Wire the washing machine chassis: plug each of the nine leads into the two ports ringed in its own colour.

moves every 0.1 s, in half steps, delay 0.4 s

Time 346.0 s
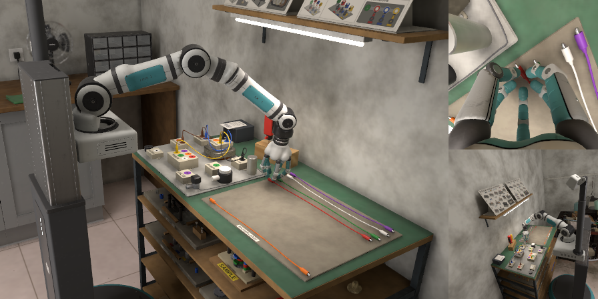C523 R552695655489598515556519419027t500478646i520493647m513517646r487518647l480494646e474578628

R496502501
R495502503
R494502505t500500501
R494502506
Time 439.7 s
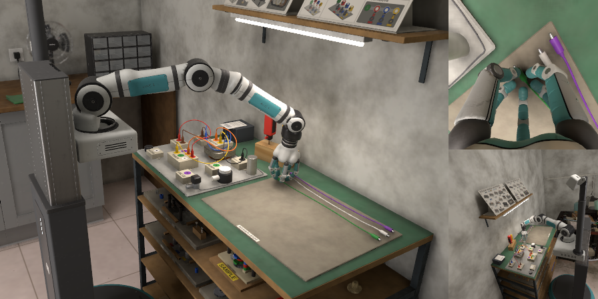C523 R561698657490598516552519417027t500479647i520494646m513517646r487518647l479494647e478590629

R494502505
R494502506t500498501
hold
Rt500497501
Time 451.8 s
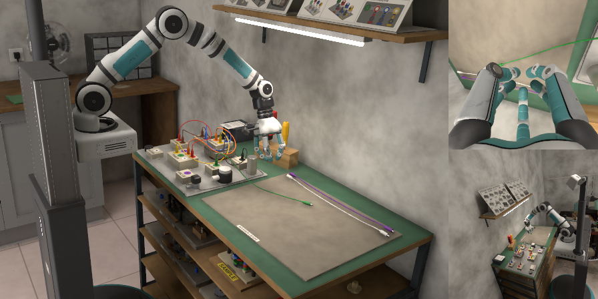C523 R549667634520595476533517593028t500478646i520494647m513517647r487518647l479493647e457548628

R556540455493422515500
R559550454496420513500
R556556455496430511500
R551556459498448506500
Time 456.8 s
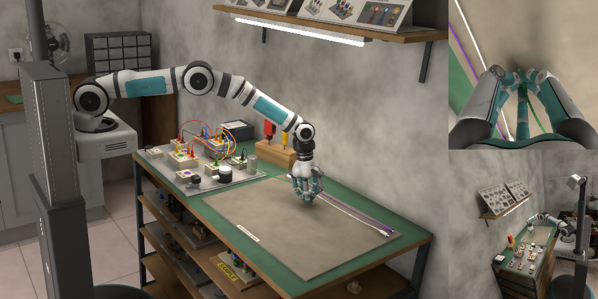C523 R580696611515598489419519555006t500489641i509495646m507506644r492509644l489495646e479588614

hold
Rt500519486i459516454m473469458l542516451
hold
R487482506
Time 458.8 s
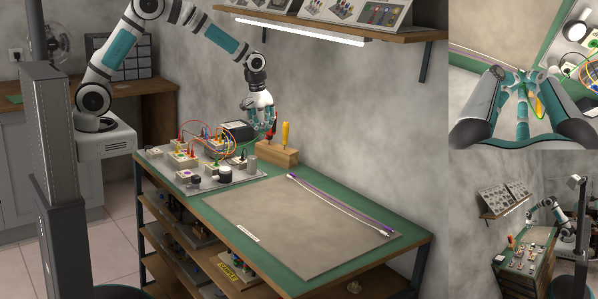C523 R535640643519598502510496599006t500489641i509496646m507507644r492509644l489496646e438531622

R401500559512568502500t500516490r527468457
R408512552509562499500
R416520545506556495500
R426528541502552494500
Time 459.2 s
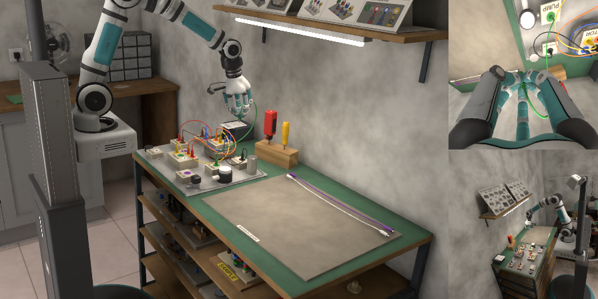C523 R514632658519598506560483578006t500489641i509496646m507507644r492509644l489496646e420523622

R431532539501548492500
R434534536499546489500
R435536534500544487500
R437538532500542485500t500515490m471469457r527468456l543517449
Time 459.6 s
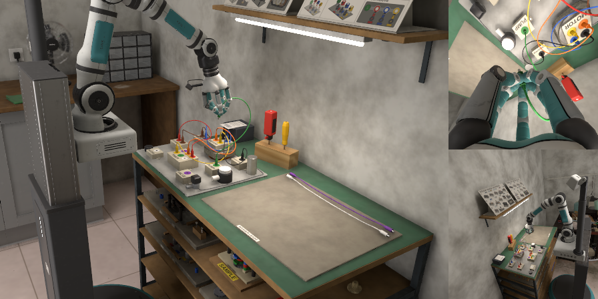C523 R495635669524597502587478544006t500489642i509496645m507507644r492509644l489496646e409520621

R437544532499540483500
R437548532499540483500
R437552534502540482500
R433564538502540480500
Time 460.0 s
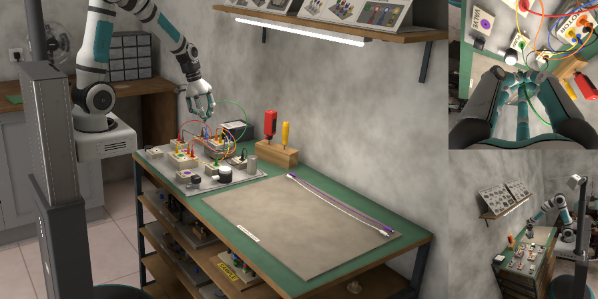C523 R482643677531595492594470514006t500489642i509496645m507507644r492509644l489496646e406520625

R432576537504538480500
R442586532505534483500
R455592523508526488500
R471584512506516494500t500514491i460518451m471470457r528468455l543516448
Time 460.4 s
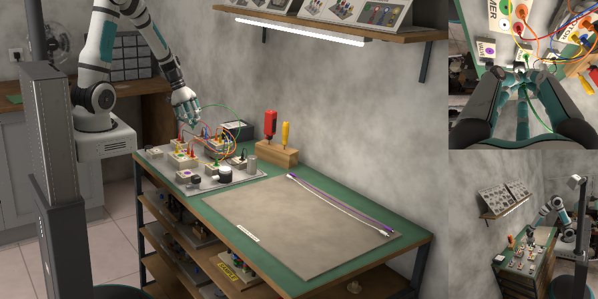C523 R470652683539590482591459491006t500489642i509496645m507507644r492509644l489496646e407522635

R486566504
R496538499t500523481i459515455m474467458r525467460l543514454
hold
hold
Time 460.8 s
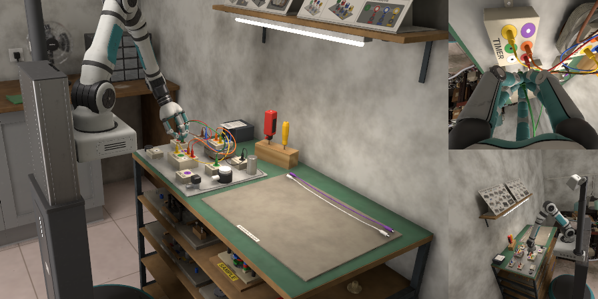C523 R457672691545585474579448468006t500489642i509496645m507507644r492509644l489496646e409531655

hold
R499498497
hold
hold
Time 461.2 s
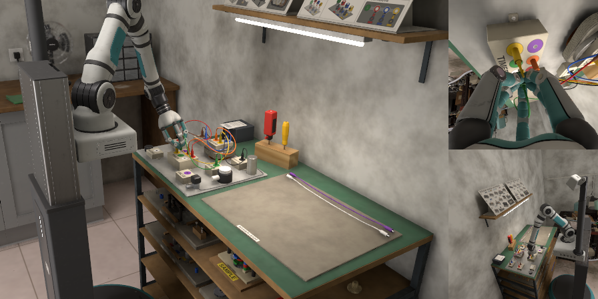C523 R456679691545585474579448466005t500489641i509496645m507507644r492509644l489496646e411536662

R499498496
hold
hold
hold
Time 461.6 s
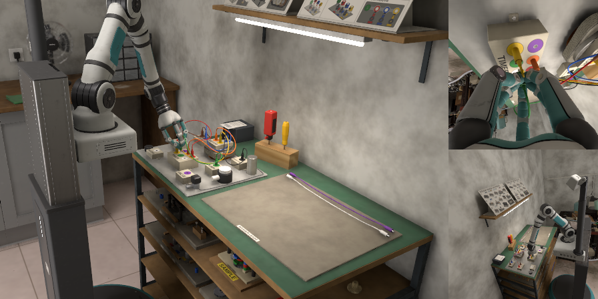C523 R456679691545586474579449466005t500489641i509496645m507507644r492509644l489496646e411536662

hold
R501508498501500503500
R501516498501500504500
R501516498501500504500
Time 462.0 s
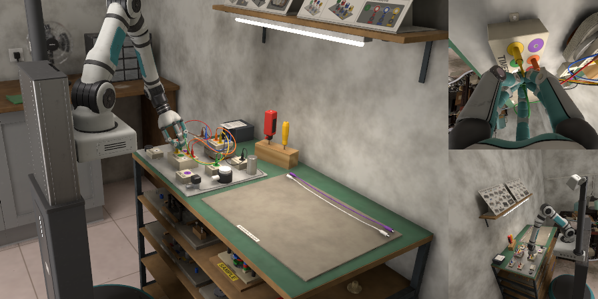C523 R456679691545586474579449466005t500489641i509496645m507507644r492509644l489496646e411536662

R499512497
R499510497
R499510497
R499512497
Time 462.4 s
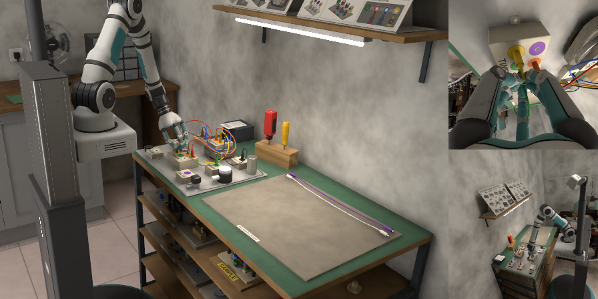C523 R456682691543587474580450466005t500489641i509496645m507507644r492509644l489496646e412537663

R499516497
R501522496
R503524497t500521484i460514456
R506526495
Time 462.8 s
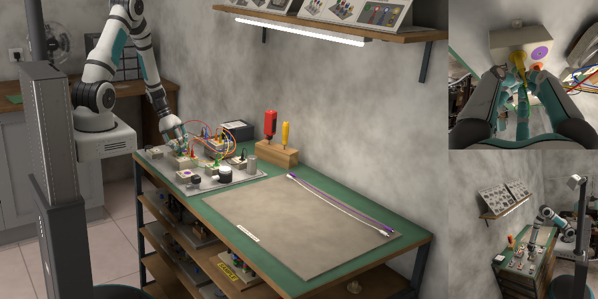C523 R456684691543587475580451466005t500490641i509496645m507507644r492509644l489496646e413538664

R506526495
R506526495
R506522495
R505510497t500519485i460512457r525465458l544510455
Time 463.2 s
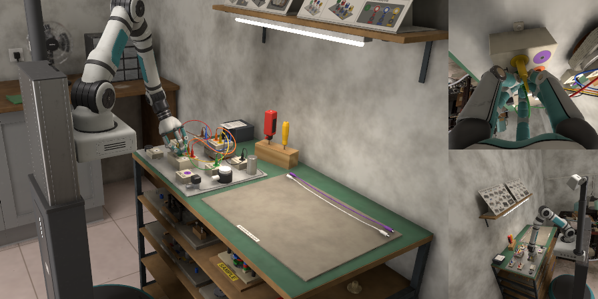C523 R456686691543587474580450466005t500491640i509497645m507507644r492510645l488498646e414540666

R503498499
R501498498
hold
hold
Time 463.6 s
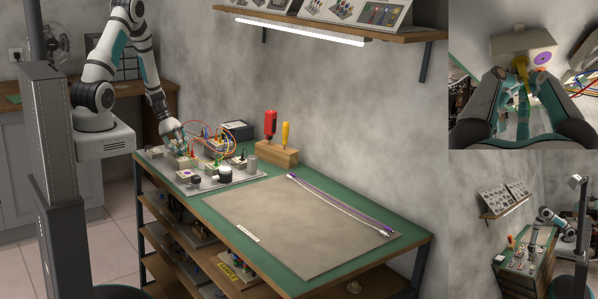C523 R456687691543587475580451466005t500492639i509498645m506508645r492510645l488499646e414540667

R501496498
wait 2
R501496498i460513457m474467458r525466459l542513455
Rt500513491i469511471m480474472r520473472l534510470
Rt500499501i491503492m493493492r507491492l512503491
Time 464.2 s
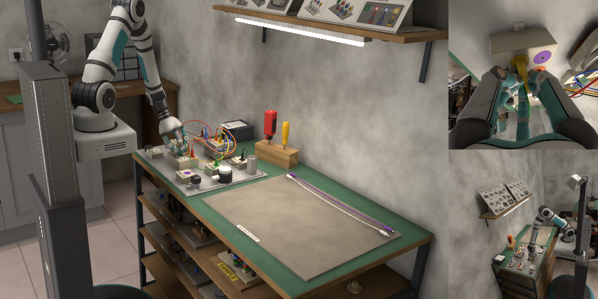C523 R456686691542587475580451466005t500491640i509497645m507507645r492510645l489497646e414540666

Rt500489506i509497501m504508501r496506501l493497500
Rt500488507i512497502m506511502r495508502l491496501
Rt500487506i513497502m506512502r495509501l490496500
Rt500494502i512497502m506510502r497506501l493497501
R501498498t500497501m505508502r499502500l498499500
R501498498i506498501m504507502
R499494497i503499501
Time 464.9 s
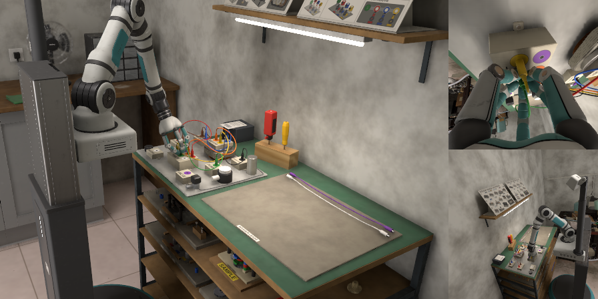C523 R456686691542587475580451466020t500481646i516495645m510513645r489515646l483494646e414539666

R497486497m503505502
R499468496i500500501m503504502
R499446496t500501499i497500500m502502502
R499420496501500503500i496501500m500499501
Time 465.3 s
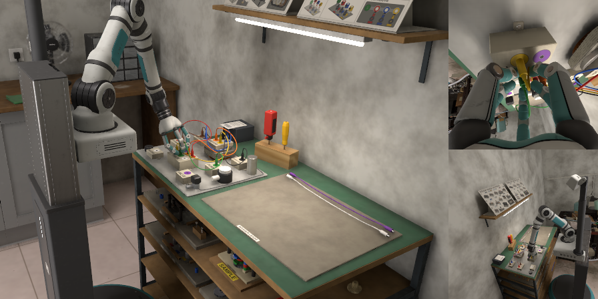C523 R456686691543587475580451466028t500479646i524493646m513518646r487518646l479493646e414539666

R499400496505500504500i496501499m498496499
R501390496515502511500
R502388494523502520500m498496498
R513382492533510527500i499500500m499498499
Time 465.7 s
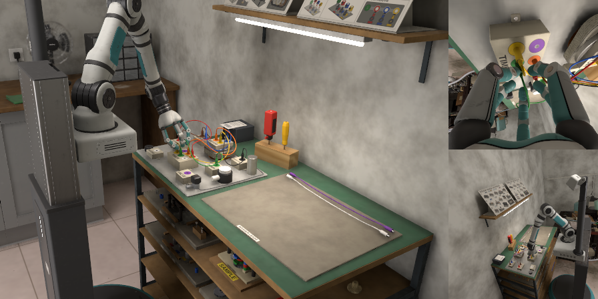C523 R456677690542587475580451466032t500478647i524492647m516522648r487518646l479493646e412535661

R523378486540520532500m499499500
R548388482541530530500
R574408477535534528500
R599446473525538521500
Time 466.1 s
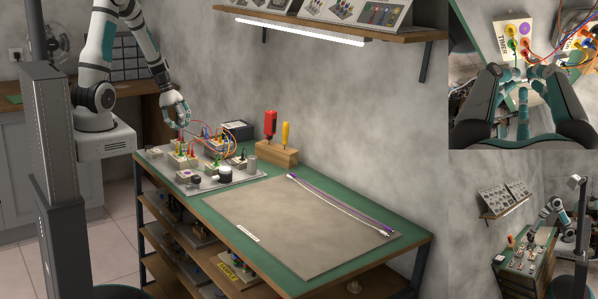C523 R456654690533594486584465459028t500478646i521493647m514518647r487518646l479493646e405523639

R615482467511542512500
R616512466501540504500
R613528467497534501500
R595536472496526501500
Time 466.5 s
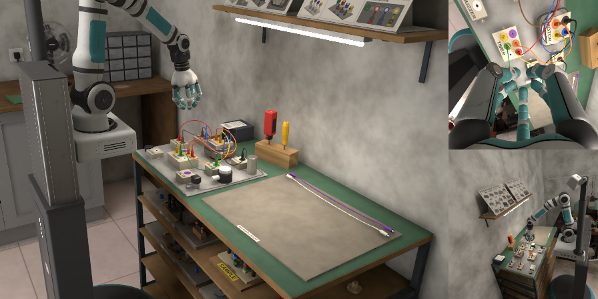C523 R467633687512599509577497436028t500479646i521493647m513518647r487518646l479493646e399518619

R572538477497516501500
R540526486498508499500
R515510492
hold
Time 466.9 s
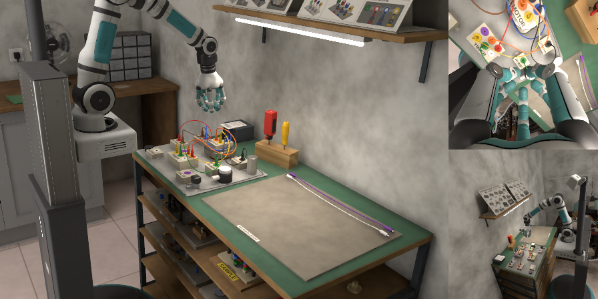C523 R492635681510599508557501418028t500479646i521493647m513518647r487518646l479493646e411521625

hold
hold
R499500497
B500498500
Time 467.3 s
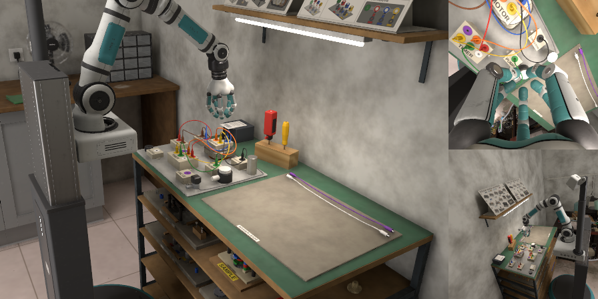C523 R500640678510599506552501414028t500479646i521493647m513518647r487518646l479493646e420524629

B500489500
B501475500
B501460500
B501449500
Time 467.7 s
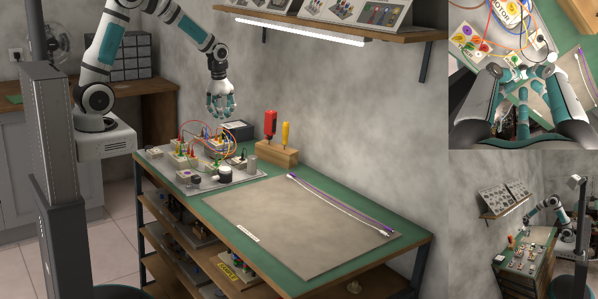C523 R499640678510599506552500415028t500479646i521493647m513518647r487518646l479493646e420524629

B501442500
B501441501
B501446501
B501455500
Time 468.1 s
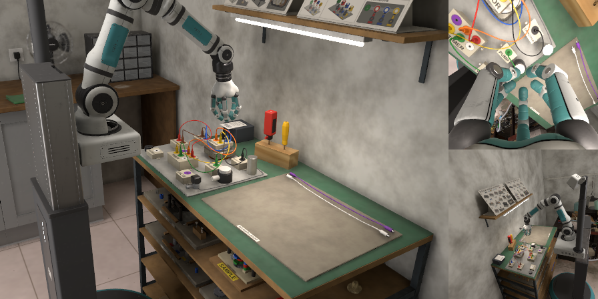C523 R506640668510599506552500415028t500479646i521493647m513518647r487518646l479493646e425524621

B501468500
B501484500
hold
hold
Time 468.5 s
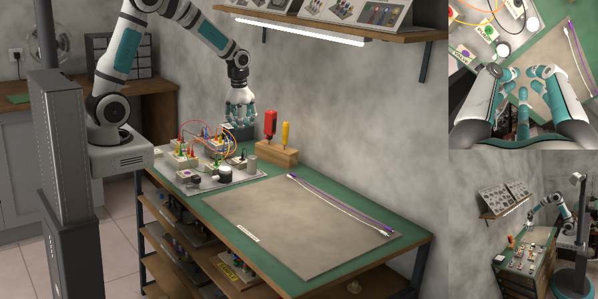C523 R519640648510599506552500415028t500479646i521493647m513518647r487518646l479493646e438524601

hold
hold
hold
hold
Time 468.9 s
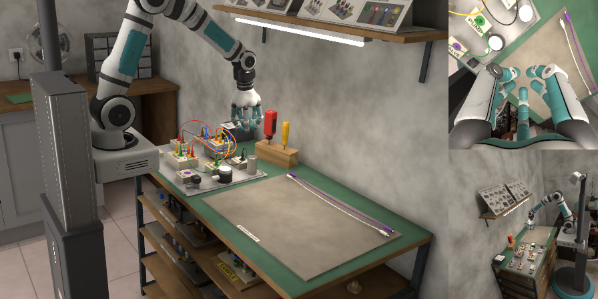C523 R523640643510599506552500415028t500479646i521493647m513518647r487518646l479493646e443524593

hold
hold
R529498509
R560498521501500503500
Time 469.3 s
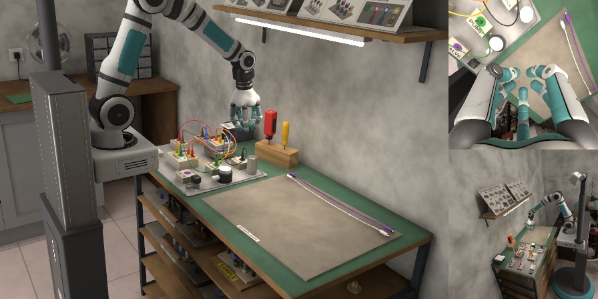C523 R523640643510599506552500415028t500479646i521493647m513518647r487518646l479493646e443524594

R590502533503500505500
R607506540504500506500
R612520544504500506500
R609536541506500506500
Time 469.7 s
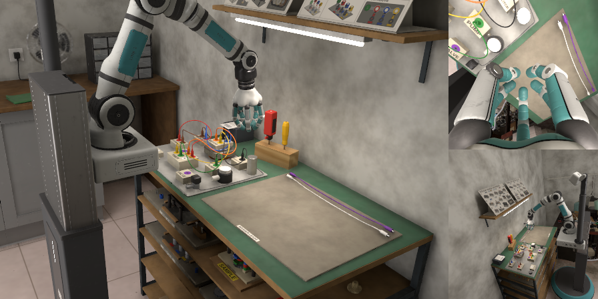C523 R527640645510599506552500415028t500479646i521493647m513518647r487518646l479493646e445524594

R596558535506498506500
R583578531506498506500
R564598525508500509500
R550610516508500507500
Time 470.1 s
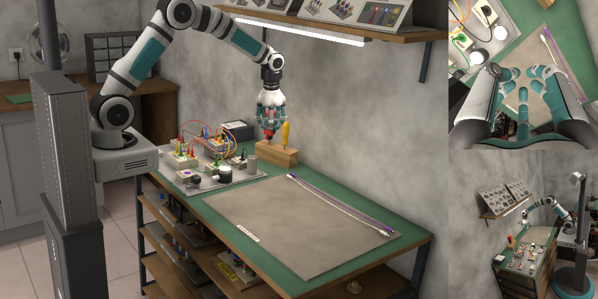C523 R549643654505600509552505415028t500479646i521493647m513518647r487518646l479493646e462536603

R536616512506500506500
R529614509505500504500
R521600507503500503500
R515578505
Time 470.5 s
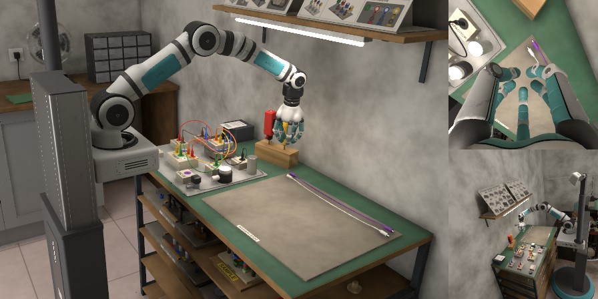C523 R564658660499599512552511415028t500479646i521493647m513518647r487518646l479493646e481556610

R508542502502500501500
hold
R499498497
hold
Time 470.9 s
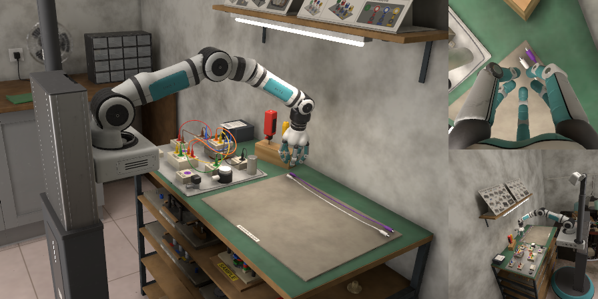C523 R571684663494599516552517416028t500479646i521493647m513518647r487518646l479493646e491577613

R499502497
R500520500501498498500
R498538499
R498542499
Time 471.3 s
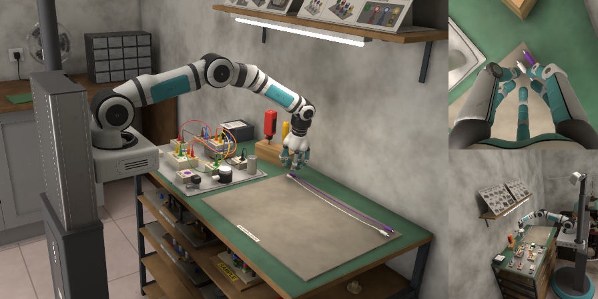C523 R572688663494598516552517416028t500479646i521493647m513518647r487518646l479493646e493582613

R498534499
R499524497
R499518497
R499510497
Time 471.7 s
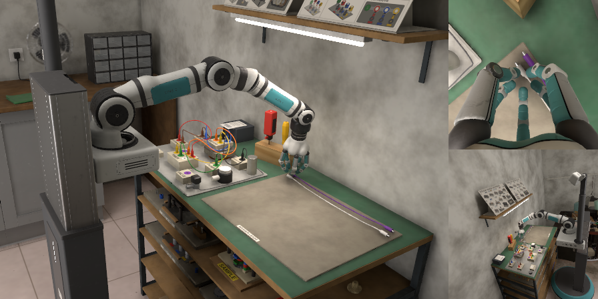C523 R572693664494598516553517417028t500479646i521493647m513518647r487518646l479493646e493585614

R498504499
R496504501
R495504503t500500501
R492504504i503500502
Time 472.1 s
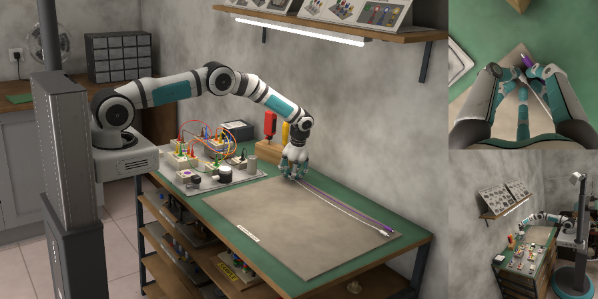C523 R572698664494598517553517417028t500479646i520493646m513518647r487518646l479493646e494589614

R492504504i504499502
R493504502t500498501i504499502
R496504501i504498502
Ri505498502
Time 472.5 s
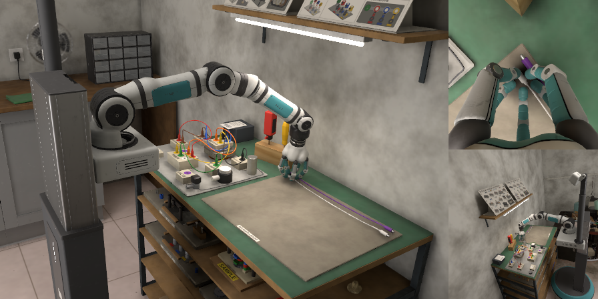C523 R572699664495598517553517417027t500480646i518494645m513518647r487518646l479493646e494589614

Rt500498501i505497502
Rt500498501i505497503
Ri506496503
hold
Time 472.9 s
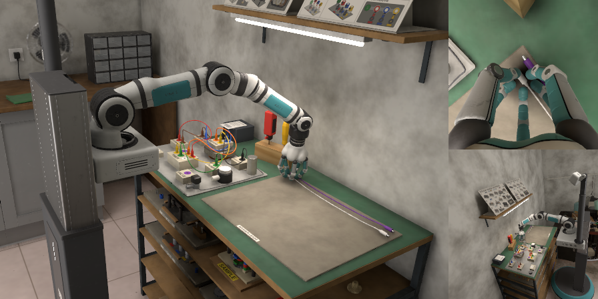C523 R571699665495598517552517417027t500479646i519495646m513518647r487518646l479493646e494589615

Ri506495503
R496504501i507495503
R493504502
R493506502
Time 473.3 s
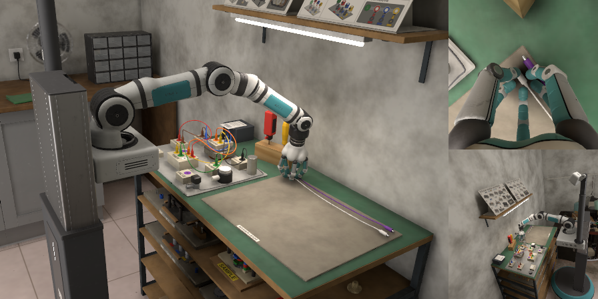C523 R572699665495598517552517417028t500478647i519495646m513518647r487518646l479493646e494589615

Ri507495503
hold
Ri504498502
R496502499i503500502
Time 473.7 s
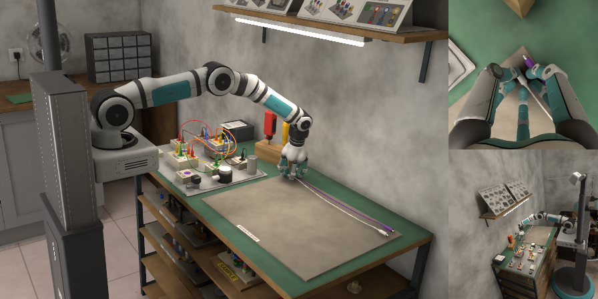C523 R571699665495598517552517417028t500478647i520493646m513518647r487518646l479493646e494589615

Rt500499500i502500501
Rt500500499i498502500m499498500r501499500l501501500
R496502501t500501500i493504499m497496500r502496500l504502500
R493502502t500500501i493504499m497496500
